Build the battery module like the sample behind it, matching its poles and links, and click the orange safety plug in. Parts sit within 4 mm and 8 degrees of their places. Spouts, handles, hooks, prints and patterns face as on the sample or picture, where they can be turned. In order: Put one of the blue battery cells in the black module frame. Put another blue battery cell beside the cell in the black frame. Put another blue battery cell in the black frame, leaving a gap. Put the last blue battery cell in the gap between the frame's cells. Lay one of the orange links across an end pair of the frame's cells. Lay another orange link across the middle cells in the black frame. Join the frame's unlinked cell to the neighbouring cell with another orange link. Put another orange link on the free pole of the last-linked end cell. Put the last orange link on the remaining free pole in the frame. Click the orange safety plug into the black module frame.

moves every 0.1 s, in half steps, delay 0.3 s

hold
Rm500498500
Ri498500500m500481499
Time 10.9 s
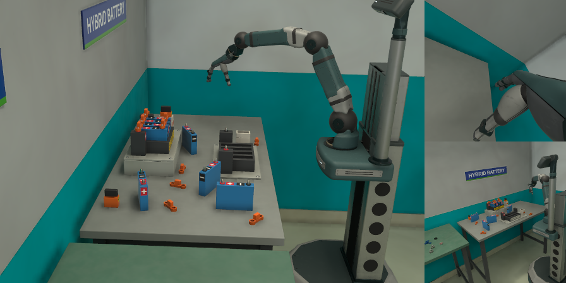C520 R508644846500600500419500558096t515488623i521606624m504606625e606586781

Ri496500500m500456485
Ri495500500m501444462
Rm502458456
Ri498500500m502481468
hold
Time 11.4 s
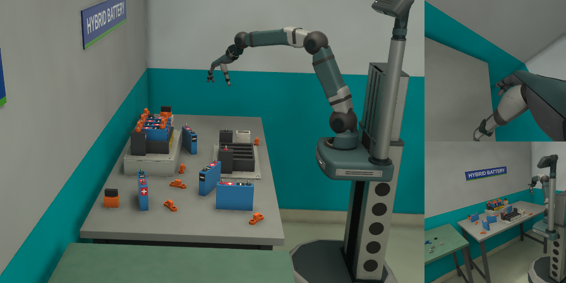C520 R508644846500600500419500558087t515488623i518605624m504574618e606586781

Rm501498493
Rm500500495
R500496500
R500484500e500484500
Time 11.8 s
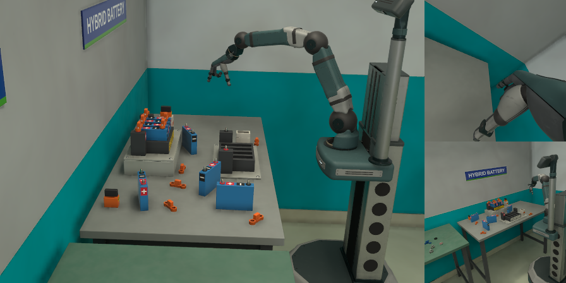C520 R508644846500600500419500558072t515488623i516605624m506544579e606586781

R500468500e500466500
R500456500e500456500
R500448500e500456500
R500448500e500456500
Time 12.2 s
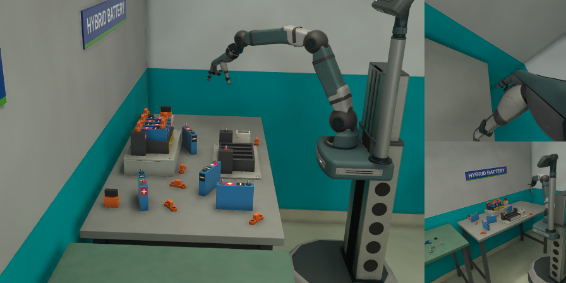C520 R508642846500600500419500558072t515488623i516605624m506544574e606585781

R500454500e500456500
R500456500e500456500
R500456500e500456500
R500458500e500456500
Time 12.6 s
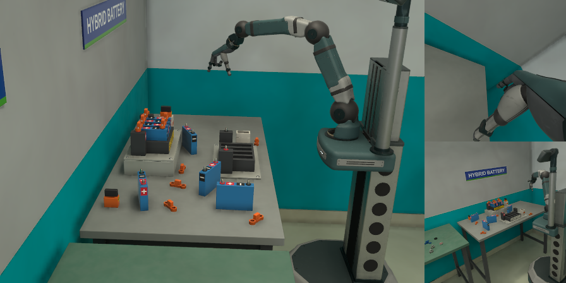C520 R508631846500600500419500558072t515488623i516605624m506544574e606575781

R500458500e500458500
R500462500e500458500
R500470500e500458500
R500484500e500472500
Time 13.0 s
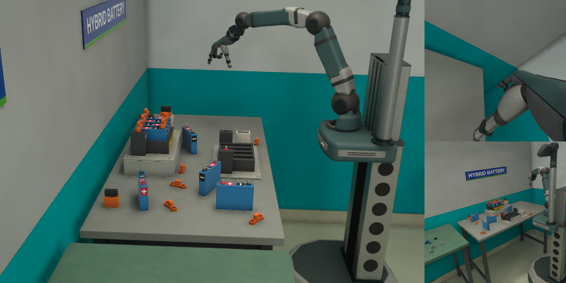C520 R508622846500600500419500558072t515488623i516605624m506544574e606566781

hold
hold
hold
hold
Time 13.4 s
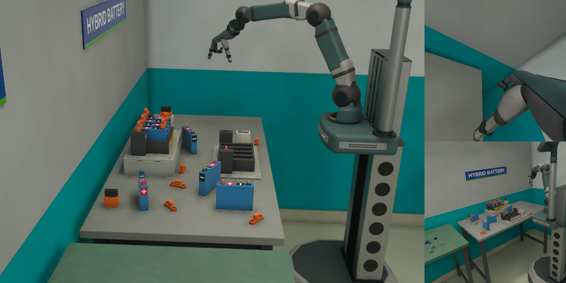C520 R508617846500600500419500558072t515488623i516605624m506544574e606557781

R509508512505494496500t500502501i499498501
R517520526510486492500t500512501i499489501
R524530538514480488500i500488501
R530536544516476484500t500512501i500487501
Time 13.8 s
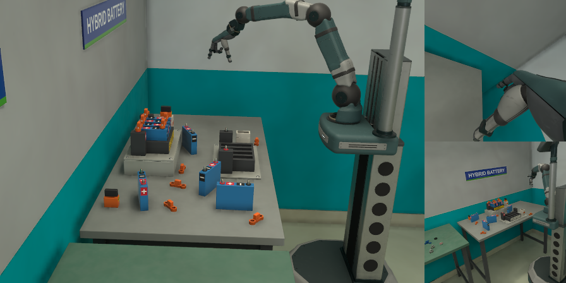C520 R508617847500600500419500558072t515488623i516605624m506544574e606558781

R535538547518474483500t500508499i500488500
R537538548519474481500t500506499i500488500
R539538547518474483500t500509500i500490500
R539538547518474483500t500511500i500496500
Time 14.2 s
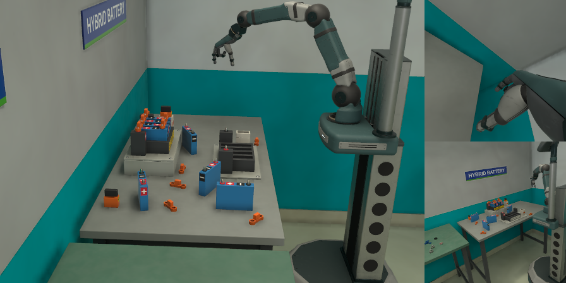C520 R514624855510599512411503545051t515501625i515591626m506544574e605559784

R540540545518472483500t500510500i500495500
R541540544516472481500t500498500i500498500
R543540545516474481500t500505500i501489499m500500498
R544540543516474481500t500502500i500498500m500499500
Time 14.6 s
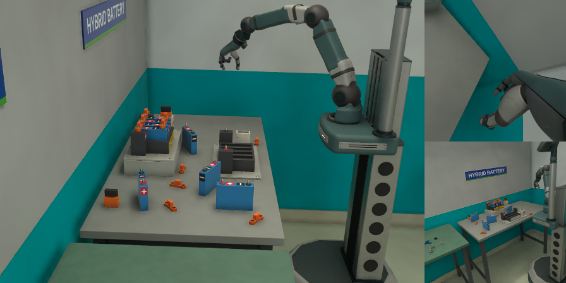C520 R522632865519594528405511528036t515512625i515580626m506544574e605560788

R538534537514478485500m500500501
R528524526510482487500t500503499m500500501
R517512515t500502500
hold
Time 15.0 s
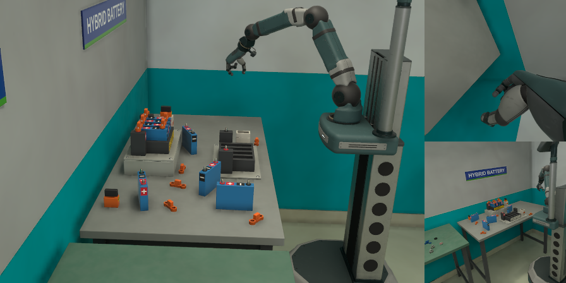C520 R531640875524587543403522511028t515515625i516574625m506543574e605561791

R502500501500500500500
hold
B501500500
B509500500
R500500500 B521500500
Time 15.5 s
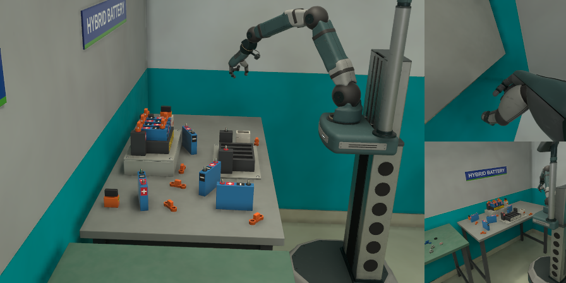C520 R534642878525585547404526506028t515517625i515576626m506544574e606562793

B528500500
B523500500
B510500501
B500500505
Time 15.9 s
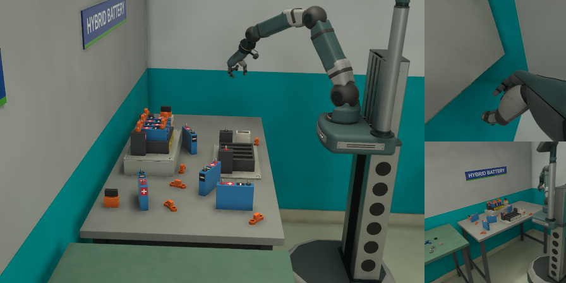C520 R531642878525585547404526506028t515517625i515576626m506544574e602562793

B498500512
B499500519
B500500526
R501500498 B500500532
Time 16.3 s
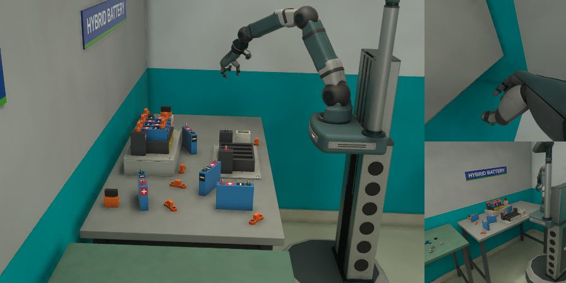C520 R524643878526585547404526506028t515517625i515576626m506544574e596562793

R501498498 B500500539
B500500545
R498500499 B500500551
B500500556
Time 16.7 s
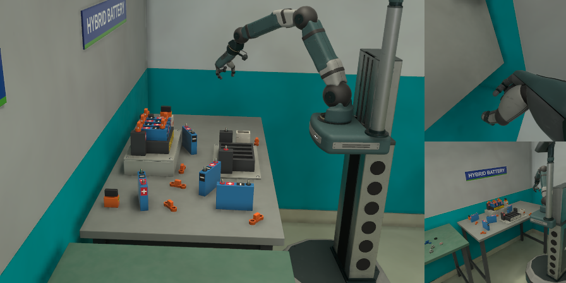C520 R517643870523585548403526500028t515517625i515576626m506544574e594562789

B500500560
B500500566
B500500570
B500500574
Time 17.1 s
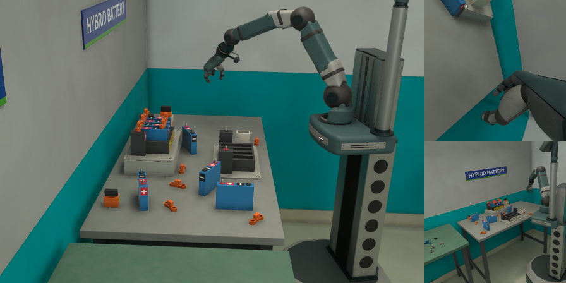C520 R503643851515585551404526486028t515517625i515576626m506544574e590562782

R499500497 B500500577
B500500581
B500500583
B500500584
